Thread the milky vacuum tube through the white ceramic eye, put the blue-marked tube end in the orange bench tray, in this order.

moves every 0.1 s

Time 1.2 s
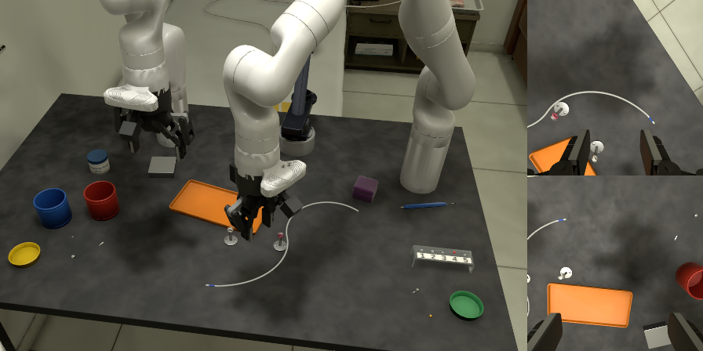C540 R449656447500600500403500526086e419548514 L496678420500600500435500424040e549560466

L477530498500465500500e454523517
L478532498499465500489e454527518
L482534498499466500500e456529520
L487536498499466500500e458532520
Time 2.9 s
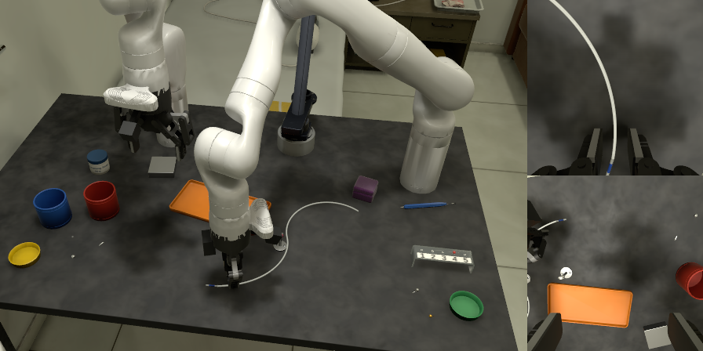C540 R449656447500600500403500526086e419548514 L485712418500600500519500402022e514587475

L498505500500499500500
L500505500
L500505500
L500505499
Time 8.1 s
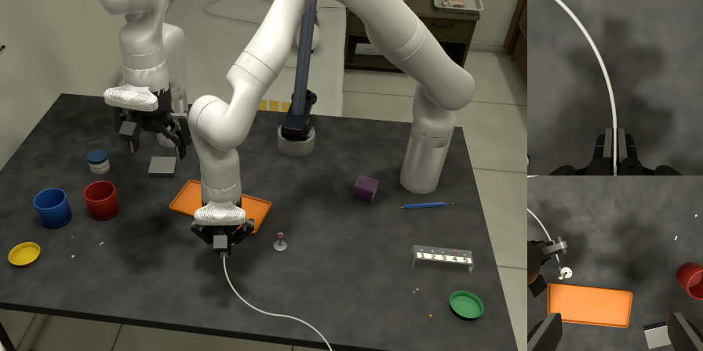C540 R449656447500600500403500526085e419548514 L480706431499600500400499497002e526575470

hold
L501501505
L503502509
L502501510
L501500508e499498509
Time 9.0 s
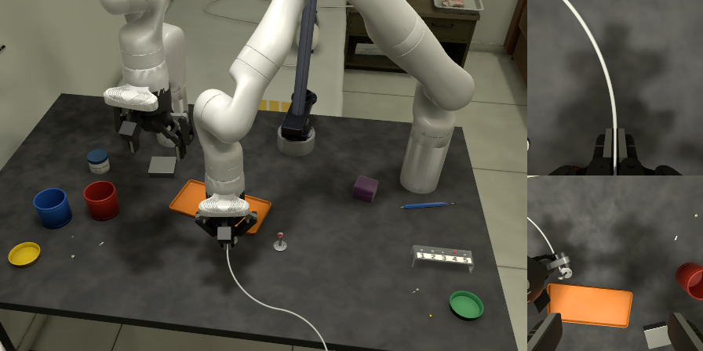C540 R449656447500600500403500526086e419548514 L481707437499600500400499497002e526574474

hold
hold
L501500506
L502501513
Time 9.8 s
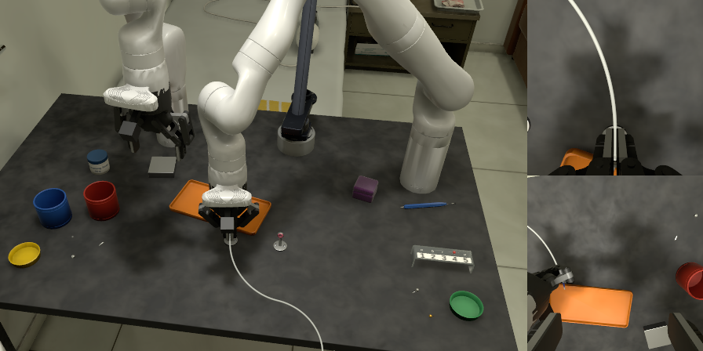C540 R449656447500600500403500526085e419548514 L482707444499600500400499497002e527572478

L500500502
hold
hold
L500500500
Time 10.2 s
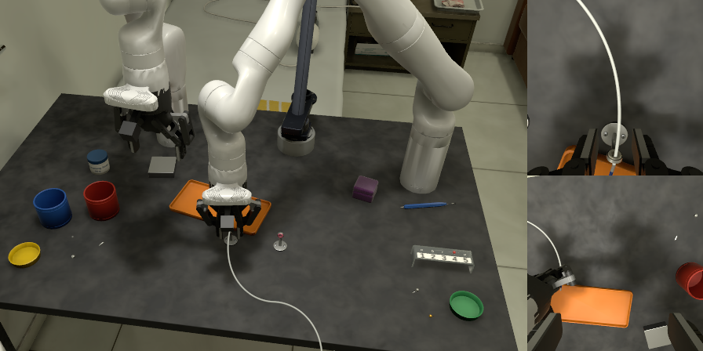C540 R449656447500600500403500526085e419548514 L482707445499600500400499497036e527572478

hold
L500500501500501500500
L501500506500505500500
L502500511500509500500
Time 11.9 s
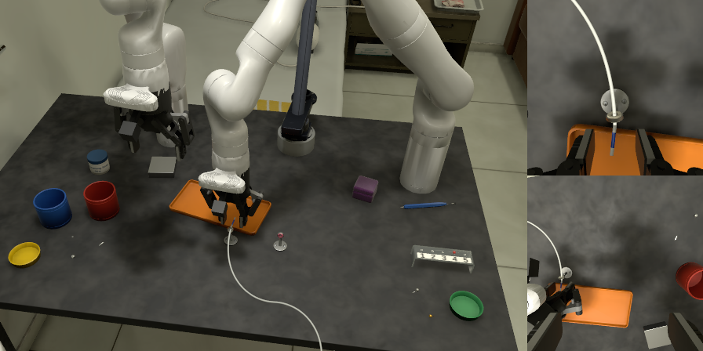C540 R449656447500600500403500526086e419548514 L483707454500600500403500524036e529569480

hold
hold
hold
hold
hold
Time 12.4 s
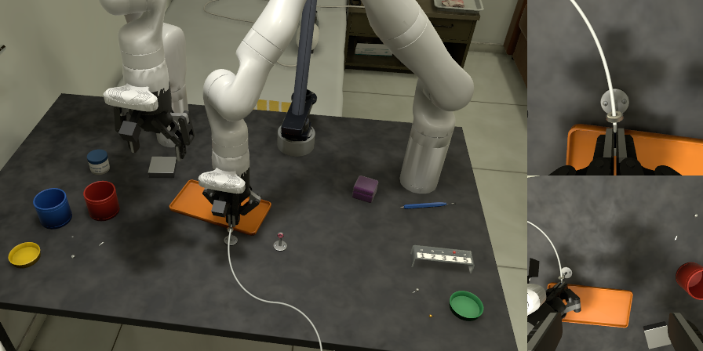C540 R449656447500600500403500526085e419548514 L483707454500600500403500524002e529569480

L501500503
L502500510e500498508
L501500520e500497514
L500501527500501500500e500497518
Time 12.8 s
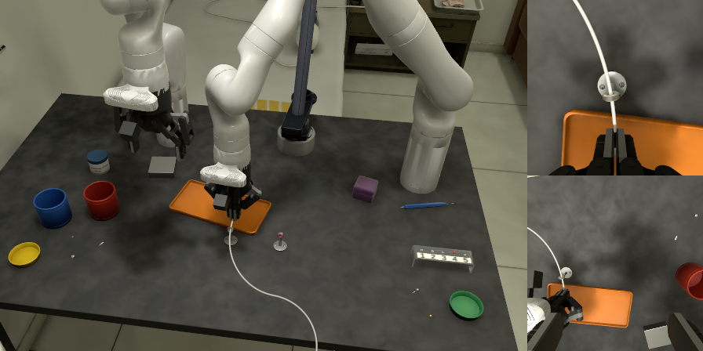C540 R449656447500600500403500526085e419548514 L483707460500600500403500524002e530568483

L497503532
L491504535500501500500
L488506534
L488508530
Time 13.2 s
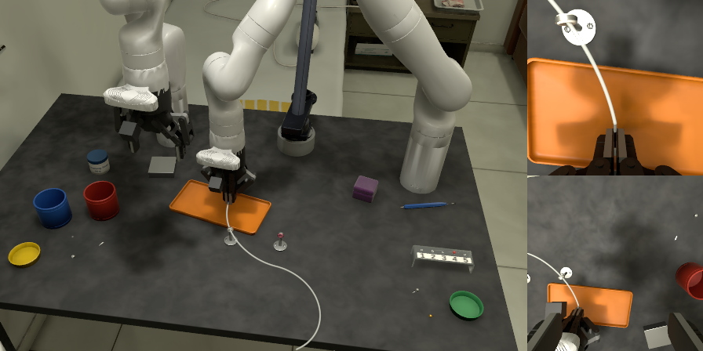C540 R449656447500600500403500526085e419548514 L480709475500600500403500525002e527569492

L490509523500501500500
L492508518
L494507513
L495505510
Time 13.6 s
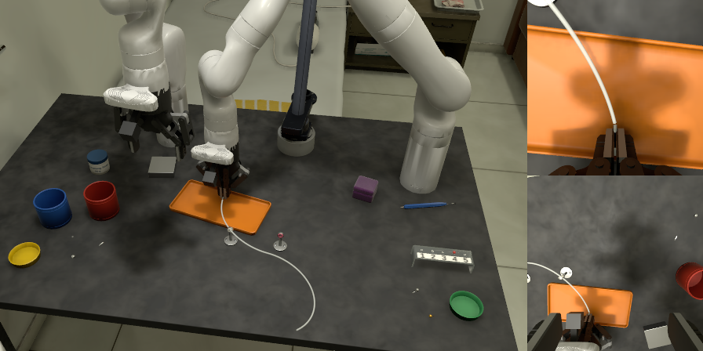C540 R449656447500600500403500526085e419548514 L476713482500600500403500526002e524571497

L497504506
hold
hold
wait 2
L500500500500500500515
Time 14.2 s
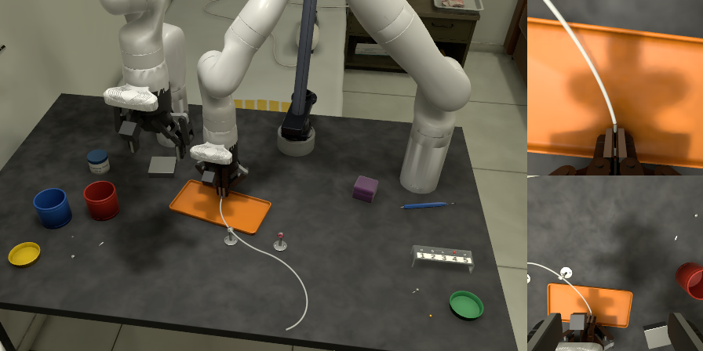C540 R449656447500600500403500526086e419548514 L476713483500600500403500526002e523572497

hold
hold
hold
hold
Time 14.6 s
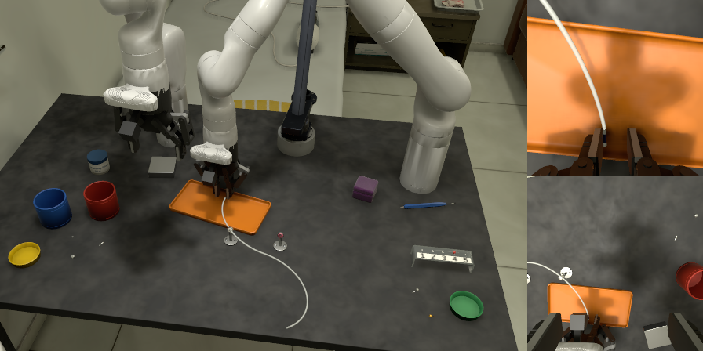C540 R449656447500600500403500526085e419548514 L476713483500600500403500526021e523572497

hold
L500495500
L500487500
L500476500500500500517e513488505
L500466500e518484506
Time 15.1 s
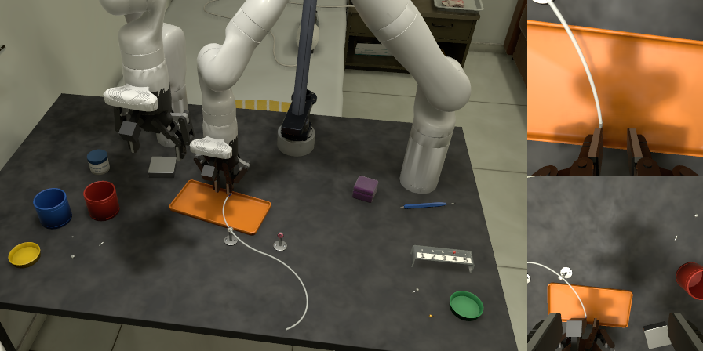C540 R449656447500600500403500526085e419548514 L476708483500600500403500526021e526569498

L499459500500500500540e522482504
L500458499500500500538e522482503
L501464500500500500524
L500473499
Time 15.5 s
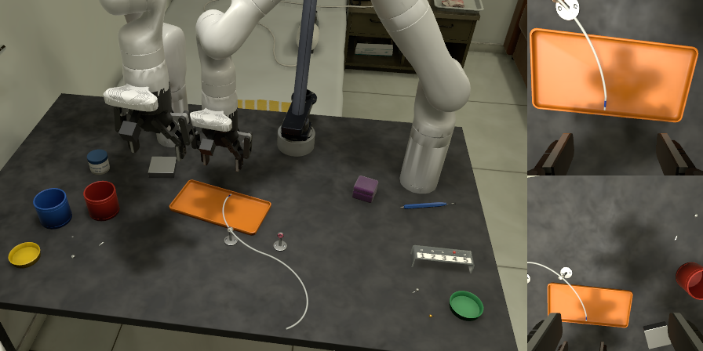C540 R449656447500600500403500526085e418548514 L476690483499600500403499526071e536561500

L500484500500500499500
L500494500
hold
hold
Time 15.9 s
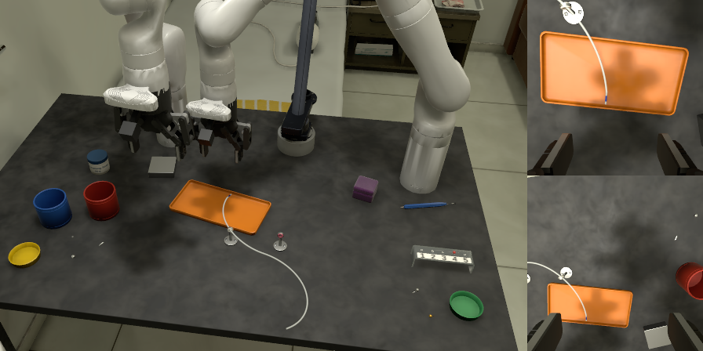C540 R449656447500600500403500526085e419548514 L476686483500600500403500526071e538560500

hold
hold
hold
hold
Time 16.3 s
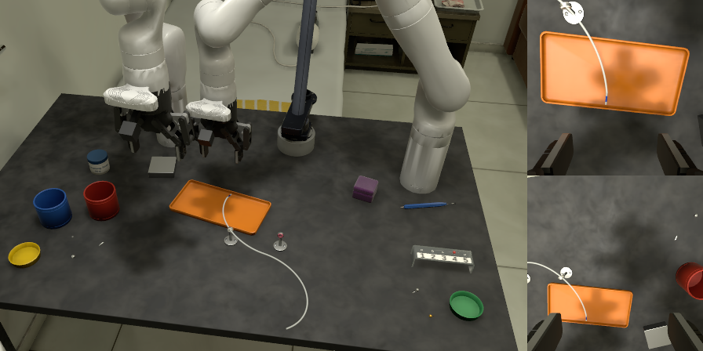C540 R449656447500600500403500526085e419548514 L476686483500600500403500526071e538560500

hold
hold
hold
hold
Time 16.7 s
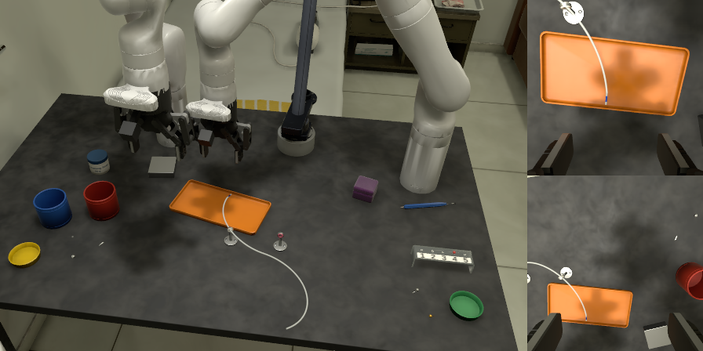C540 R449656447500600500403500526085e419548514 L476686483500600500403500526071e538560500

done
